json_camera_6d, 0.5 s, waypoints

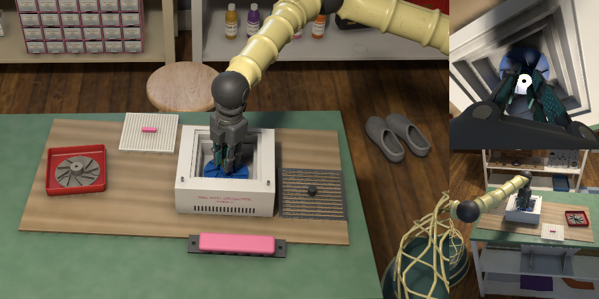R 6 25 1744, -3 70 71, 73 51 -47, 23. Base. Camera 1332, 2 -71 -70
{"arm": {"position": [0.006, 0.025, 1.744], "rotation": [0.688, -0.503, 0.524, 0.725, 0.506, -0.466], "gripper": 0.023}, "base": [0.000, 0.000, 0.000]}

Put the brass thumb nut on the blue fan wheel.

{"arm": {"position": [0.006, 0.027, 1.747], "rotation": [0.859, -0.342, 0.382, 0.511, 0.619, -0.596], "gripper": 0.015}, "base": [0.000, 0.000, 0.000]}
